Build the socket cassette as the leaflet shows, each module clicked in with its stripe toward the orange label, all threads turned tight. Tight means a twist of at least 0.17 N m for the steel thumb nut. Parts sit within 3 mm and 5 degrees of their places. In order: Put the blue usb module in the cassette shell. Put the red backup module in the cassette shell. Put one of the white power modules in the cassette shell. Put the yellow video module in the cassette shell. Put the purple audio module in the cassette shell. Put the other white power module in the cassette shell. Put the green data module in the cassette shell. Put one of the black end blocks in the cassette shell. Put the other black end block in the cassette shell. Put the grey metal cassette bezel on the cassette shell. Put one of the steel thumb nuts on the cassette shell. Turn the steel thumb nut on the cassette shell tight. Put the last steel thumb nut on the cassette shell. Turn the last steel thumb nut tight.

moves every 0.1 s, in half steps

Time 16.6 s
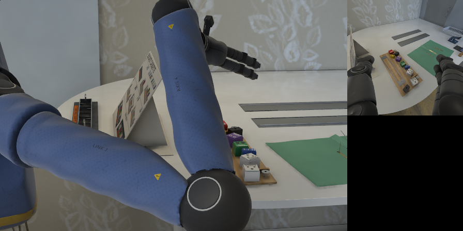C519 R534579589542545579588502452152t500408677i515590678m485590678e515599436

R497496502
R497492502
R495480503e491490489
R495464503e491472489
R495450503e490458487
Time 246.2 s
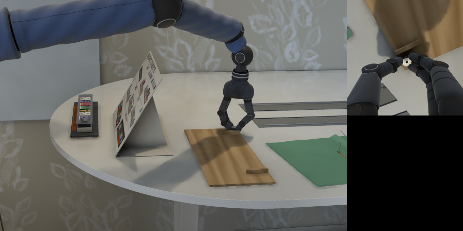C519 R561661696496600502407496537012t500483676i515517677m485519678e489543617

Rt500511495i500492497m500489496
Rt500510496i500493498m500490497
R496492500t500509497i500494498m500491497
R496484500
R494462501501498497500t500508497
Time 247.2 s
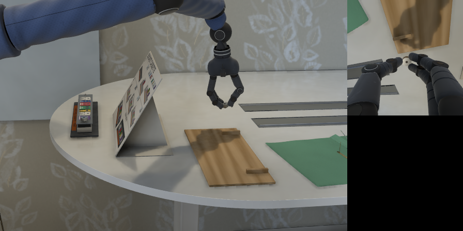C519 R550637700517598512402515513014t500482676i515518677m485519678e491530596

R418404535512434453500e502480403
R412402539504428453500e490454433
R403404545494424459500t500506498i500496499m500494498e480434470
R400406544484424470500t500505498i500497499m500495498e474426499
R403408545477426477500t500504498e470426520
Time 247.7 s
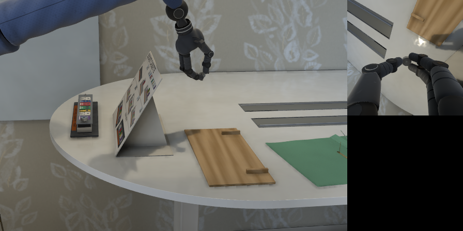C519 R527612712537588528427547450014t500482676i515518678m485519678e487516582

R403410545473426479500i500498499m500496498e465424528
R400414544473426479500e463424532
R399414545473426479500t500505498i500497499m500495498e460426534
R393418548475424478500t500508497i500495498m500492498e457430538
R392428549475426478500t500509497i500494498
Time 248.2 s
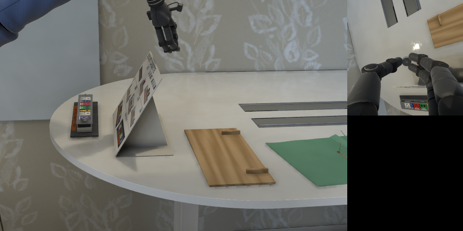C519 R501590724535588532488538408014t500482676i515518677m485519678e476494590

R387438552475426478500i500493498m500491497
R381454555478426478500i500494498
R378478557478426478500e461458552
R378504557479424477500t500507497i500496498m500492497e464468557
R377528556481424476500i500496499m500493498
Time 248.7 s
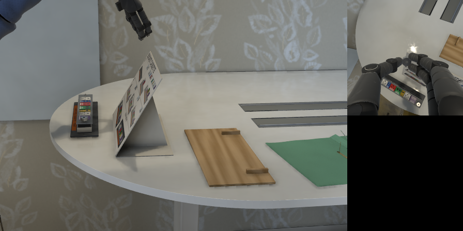C519 R469584740531588536557513419013t500482676i515517677m485519678e464480604

R383546554483426475500
R387558552482424478500
R390566550479424480500e476506580
R394570550470424485500
R399570549461424493500
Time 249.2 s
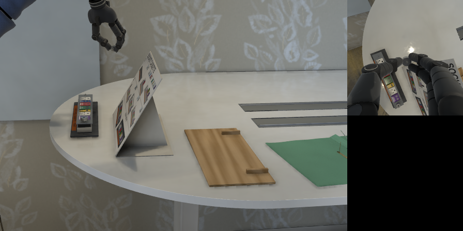C519 R441601753521592533596487476013t500483676i515518678m485519678e455479627

R402574550454428502500
R409578550453434507500e456554636
R412582548456446508500t500506498e467586639
R418586542466462509500e466588626
R429590533478476506500
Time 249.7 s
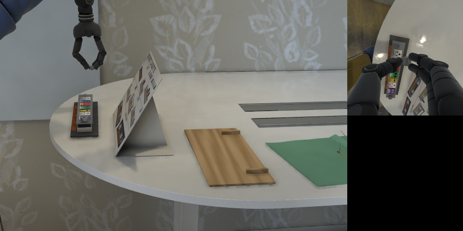C519 R418624765504600503596495528014t500482676i515518678m485519678e444493661

R445590521490488503500i500496499
R466582509
R485570502t500505498i500497499m500494498
R497554499
R501538497
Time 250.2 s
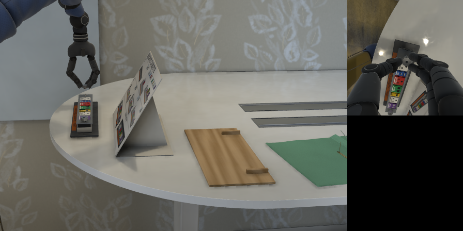C519 R412643768504600501595496531014t500482676i515518678m485519678e441506674

R499522498
R499508498
R498500497
R498498497
hold
hold
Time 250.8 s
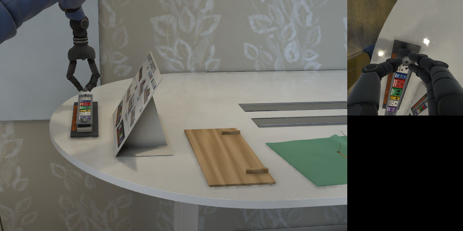C519 R412646768504600501595496531014t500482676i515518678m485519678e442509674

hold
hold
R501498497
hold
hold
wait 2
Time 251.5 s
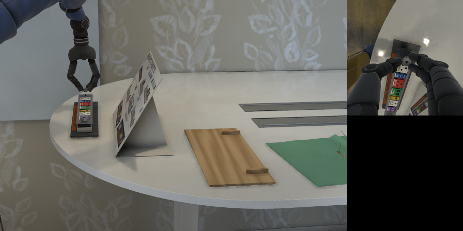C519 R412646768504600501595496531014t500482676i515518678m485519678e442509674

R496500498502500496500
R495502499
R496506498502500496500
R499508498
R499506498
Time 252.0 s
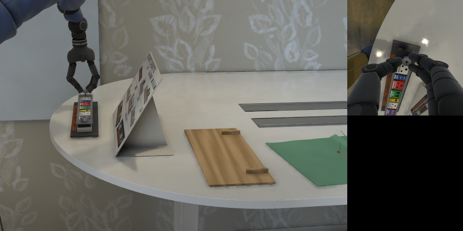C519 R412648768506600503595493531014t500482676i515518678m485519678e442509675

R497504499
R497504499
R497506499
R499506498
R498508497
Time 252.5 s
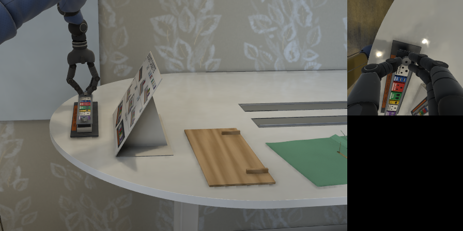C519 R412650768506600503595493531014t500481676i515517677m485518678e442510675

hold
R499496498t500507498i500497499
hold
R499496498
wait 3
R499498498500516500500
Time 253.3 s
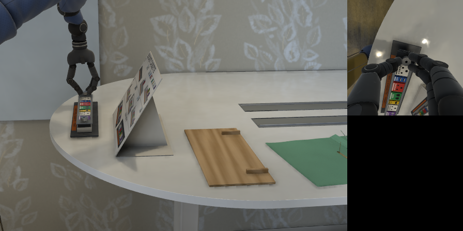C519 R412649768506600503595493531014t500481677i515517677m485518678e442510676

R499498498500534500500t500506498i500498499
R500498500500556500500m500495498
R500496500499576498500t500505498
R501496502499594498500m500496499
R501498502500604500500
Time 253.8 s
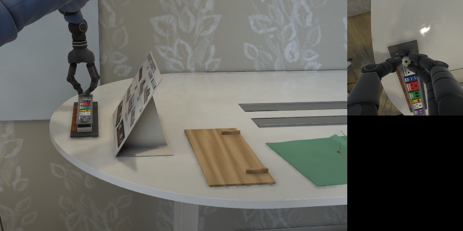C519 R412649768506600499597493475014t500481677i515517677m485518677e444517677

R501498502500608500500t500507498
R501498502499608498500t500507497m500495498
R503498501499608498500
R503498501500608500500
R503498498500606500500
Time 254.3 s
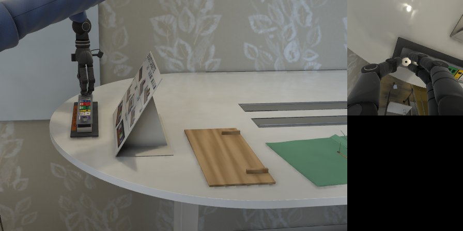C519 R412650769502600494531494405014t500481676i515517677m485518677e450531678

R503496498499604498500t500509497i500496499m500493498
R503496498499604498500t500510497i500495499
R502498496500602500500
R502498496500600500500t500508497i500496499
R501498495500600500500t500506498i500497499m500493498e522538487
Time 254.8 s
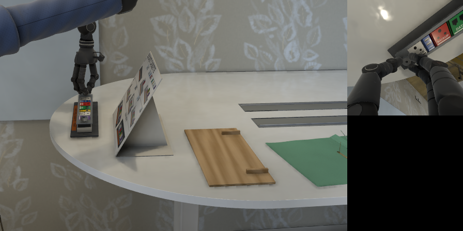C519 R413650769496600495440493420013t500483676i515517677m485519678e457543675

R500498496500596500500t500505498i500498499m500495498
R500498496500592500500t500504499i500499500e516502483
R500498496500588500500t500503499i500499500m500496499
R497496495500588500500i500499500e517518485
R497498495498592501500t500502499
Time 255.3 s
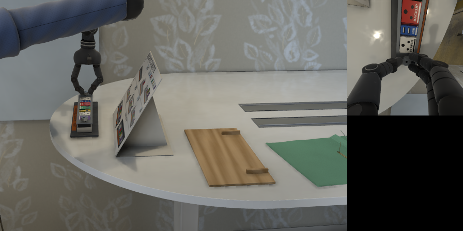C519 R414650768494600499401494492014t500482677i515518678m485519678e462547670

R498498497498592501500m500496499e512500486
R498500497500586500500t500502499i500500499m500497499e509490488
R495498496500582500500
R495498496500584500500m500496498
R496498498500584500500t500504499i500498500m500494498e504502495
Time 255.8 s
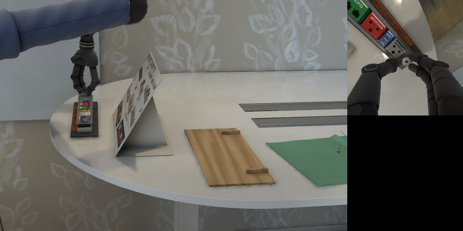C519 R413650767495600504426493567015t500482677i515518677m485519678e465550667

R496498498500586500500t500507497i500496499m500493497e499484498
R495498499500590500500t500508497i500495499m500492497
R495500499500592500500m500493498e501514502
R496500500500588500500e491486508
R496498500500584500500t500506498e489482509
